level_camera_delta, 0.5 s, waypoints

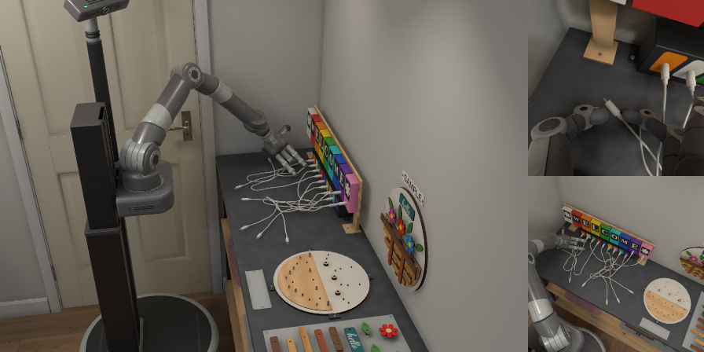R 119 1285 2329, 60 79 11, 32 -11 -94, 19, tips 0 -23 158, 30 125 157, 0 20 160, -30 125 157. Base. Camera 2144, 0 50 86, 100 1 0

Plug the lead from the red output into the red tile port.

R500502499500500500481t500507498i500490508m500488496r500490508 B500500500
